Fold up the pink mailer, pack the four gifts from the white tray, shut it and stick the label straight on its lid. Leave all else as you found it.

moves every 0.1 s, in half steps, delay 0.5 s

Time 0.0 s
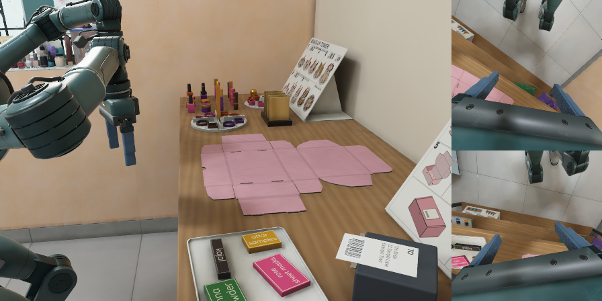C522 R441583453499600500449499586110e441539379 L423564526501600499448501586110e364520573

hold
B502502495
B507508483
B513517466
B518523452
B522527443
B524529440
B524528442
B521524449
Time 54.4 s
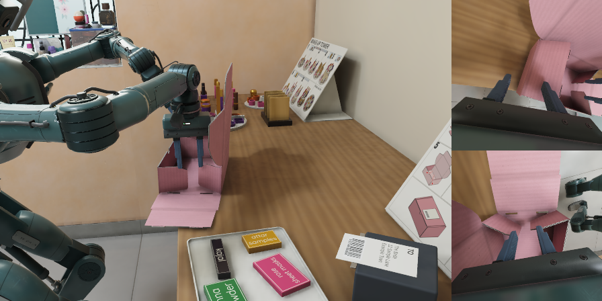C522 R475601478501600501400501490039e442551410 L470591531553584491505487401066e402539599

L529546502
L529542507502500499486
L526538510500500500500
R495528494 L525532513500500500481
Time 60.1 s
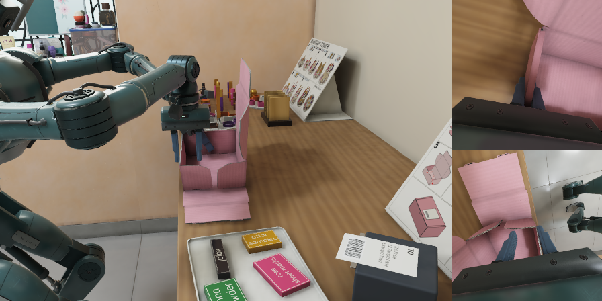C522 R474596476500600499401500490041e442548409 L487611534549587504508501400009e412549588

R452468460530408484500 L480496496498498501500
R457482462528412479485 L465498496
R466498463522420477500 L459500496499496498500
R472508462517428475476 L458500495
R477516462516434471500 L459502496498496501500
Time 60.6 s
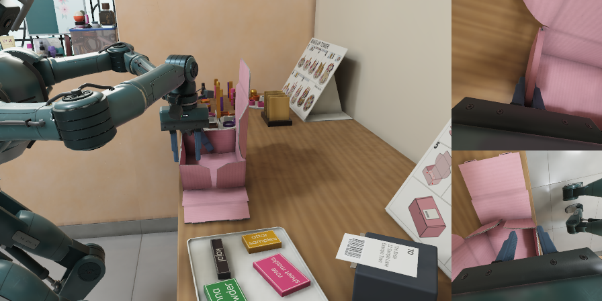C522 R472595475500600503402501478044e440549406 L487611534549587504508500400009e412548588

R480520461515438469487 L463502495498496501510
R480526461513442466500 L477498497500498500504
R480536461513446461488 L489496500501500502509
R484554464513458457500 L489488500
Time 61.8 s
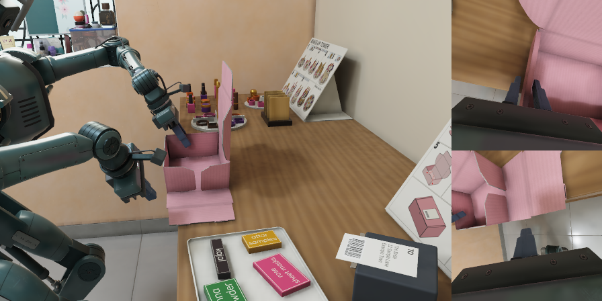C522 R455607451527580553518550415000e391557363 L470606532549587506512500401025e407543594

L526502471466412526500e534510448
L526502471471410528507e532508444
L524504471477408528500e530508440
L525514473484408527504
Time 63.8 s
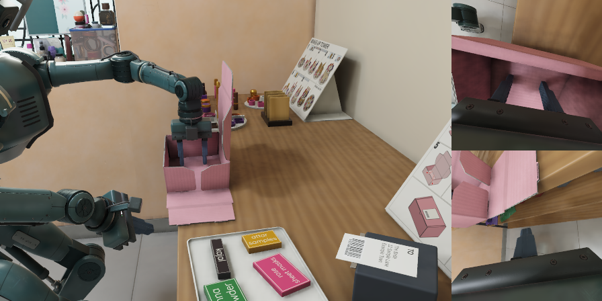C522 R453625447548563561528555421000e385556362 L474616517500600500599500512054e420554569

R538474496498500501500
R519448494497498499500
R508434494496498500500
R505430502
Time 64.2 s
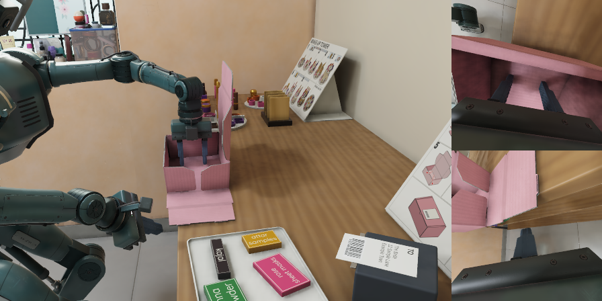C522 R460626447548563561528555421000e389558363 L474616517500600500599500512054e420554569

R508430512496500500500
R509432520496502500500
R510434528497502499500
R507438536497502499500
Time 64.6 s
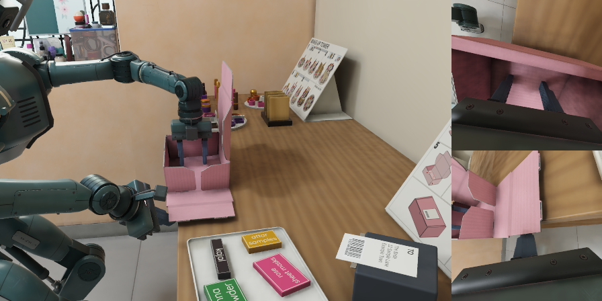C522 R466618447548564561529554421000e391558363 L474616517500600500599500512054e420554569

R506444543496502500500
R505448550496502500500
R506456557497502499500
R505464559496502500513
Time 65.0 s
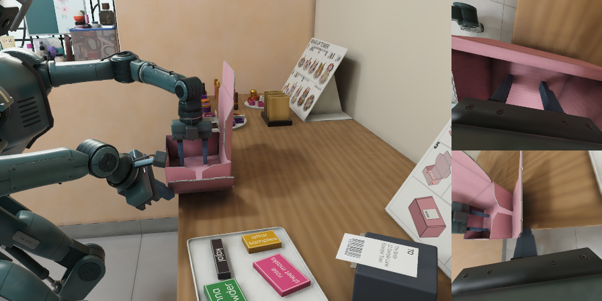C522 R466603450548566558529551419000e390557363 L474616517500600500599500513054e420554569

R508478558488504499500
R514490555483504497525
R518500545481506497500
R519508529479508496524
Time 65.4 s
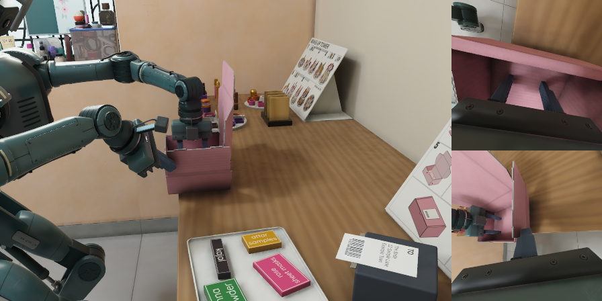C522 R467591459549567556528548417000e398558366 L474616517500600500599500513054e420554569

R520510526479508496500
R521514521479508496520
R520520515477508497500
R520522511478508499518e535454539 Le501512502
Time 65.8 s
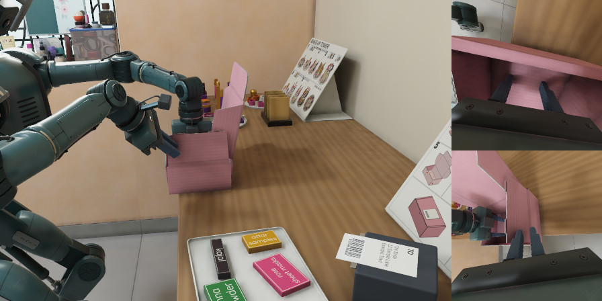C522 R468587469550572548526541413015e414559374 L475616517501600499599500514055e420554569

R524526509477508497500e532454538
R526526508476510495505e536480550
R525536511478508499500 Le499510503
R527538512484506498500
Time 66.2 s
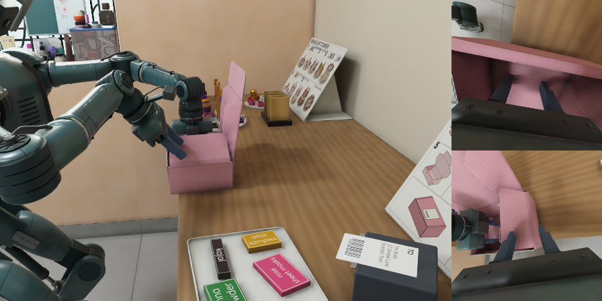C522 R471589474555578531521523405051e426559384 L475616517501600500599499514055e420554569

R526540510492504497500
R523544507497502497489
R525538506499500494500
R525532502501500488477
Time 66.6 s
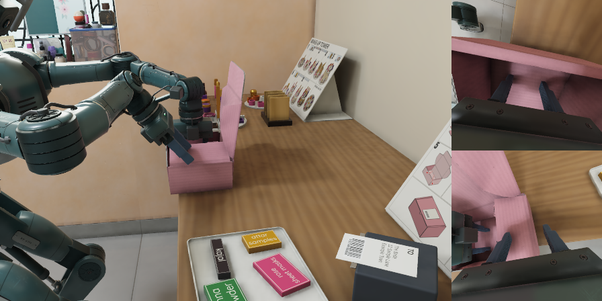C522 R476594477558580514516506401065e434553393 L475616517501600499599500513055e420555569

R523522496501500488500
R518514492500500491480 L496522500
R517506488501502493500 L494502501
R515502489500500496480 L494476501
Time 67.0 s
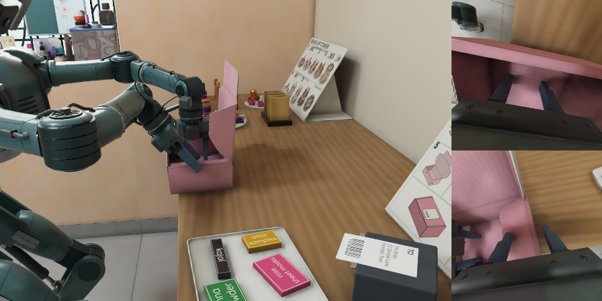C522 R480601479560579509514500401059e438554400 L475616517501600499599500513055e420554569

R510500489498500496500 L495446504
R506500489499500498490 L494424505
R503502492500500500490 L489416509e488448516
R500502496499502498491 L486416513e488450516
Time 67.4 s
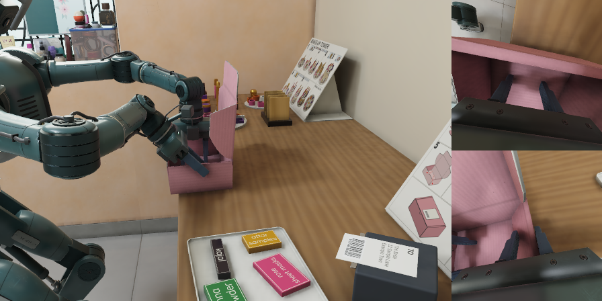C522 R484605478566574510514500401029e438557400 L475616517500600500599500513055e420554569

R499502498497502499500 L489446509
hold
L500500500
R500502500497500499500
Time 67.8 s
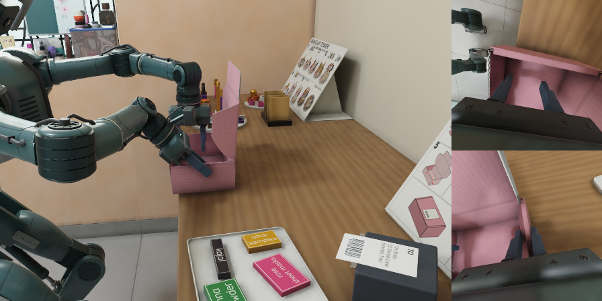C522 R486605476567573511514501401018e436558397 L473604518500600499599500512055e420549570

hold
hold
R500500500 L458486510
R504498500 L416472522
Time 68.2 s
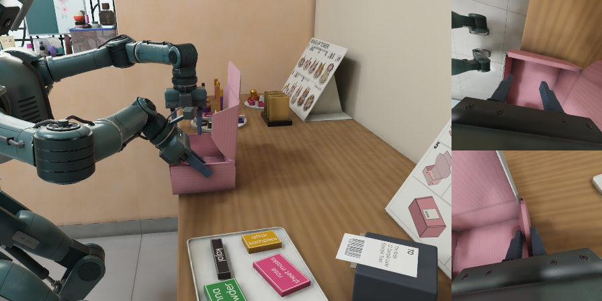C522 R486605476567573511514502401017e436558397 L471595520500600500599500512055e418542573

R521498504496502500500 L403466533
R544500505496504500500 L406470540498500501494e454480578
R552502503496504500500 L415476556496500500500e444486584
R547500501495504498504 L421480573494500501494e433494589
R526502499 L429482580492500501500
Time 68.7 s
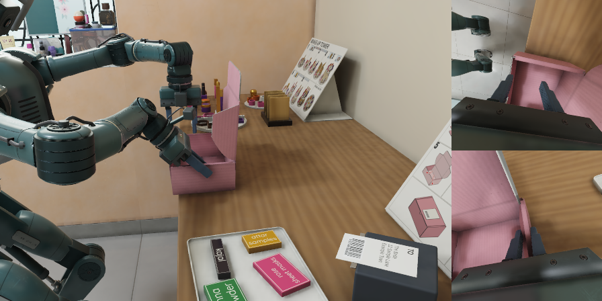C522 R486605476567573511514502401017e436558397 L465592521500600500599500512055e417542576

R507504497496502500510 L432482583492498501496
R495508494496502502506 L433484585492498501500
R489512496497500503500 L433484585491500500495
R485520496496500511500 L433484585491500500500
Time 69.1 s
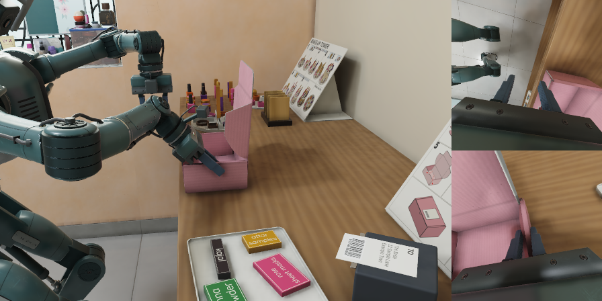C522 R495604477567573509513501401017e438558400 L446586531501600497599499512045e406538594

R481526497497500517495 L435484584492500501495
R482524499498500516496 L435484584492500501500
R481528497498500514490 L439486578492500501500
R488524497496500511500 L462492548
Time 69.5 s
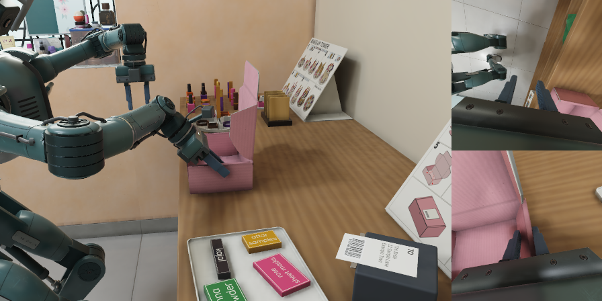C522 R497605476567574507512499401024e438558401 L431582549502600491599499513036e388540612

R494520496497500508490 L488498516498500501500
R496520495496500506490
R495520494496500506490
R495520494494500505490
